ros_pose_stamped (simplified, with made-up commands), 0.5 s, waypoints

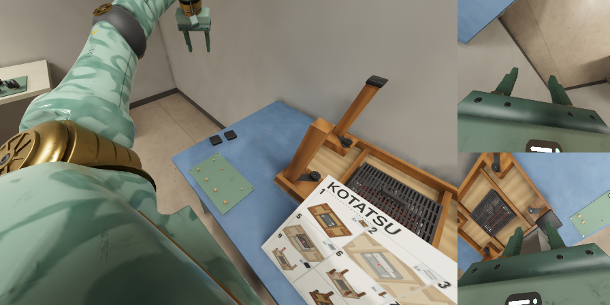R 551 -391 357, 20 -4 -98, -49 -87 -6, 45. L 564 668 349, 22 23 -95, -72 70 0, 62. Base. Head 48 50. Camera 172 57 547, 43 48 -77, 74 -67 0
right_pose: {position: {x: 0.5508, y: -0.3914, z: 0.3566}, orientation: {x: -0.961, y: 0.255, z: -0.105, w: 0.005}}
right_gripper: {position: 0.0454}
left_pose: {position: {x: 0.5640, y: 0.6683, z: 0.3486}, orientation: {x: -0.385, y: 0.909, z: 0.061, w: 0.148}}
left_gripper: {position: 0.0620}
base: {forward: 0.0000, left: 0.0000, turn_left: 0.000}
head: {pan: 0.836, tilt: 0.871}

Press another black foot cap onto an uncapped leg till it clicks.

right_pose: {position: {x: 0.5511, y: -0.3916, z: 0.3563}, orientation: {x: -0.961, y: 0.255, z: -0.105, w: 0.005}}
left_pose: {position: {x: 0.5626, y: 0.6320, z: 0.3018}, orientation: {x: -0.429, y: 0.894, z: 0.054, w: 0.118}}
base: {forward: 0.0000, left: 0.0001, turn_left: -0.001}
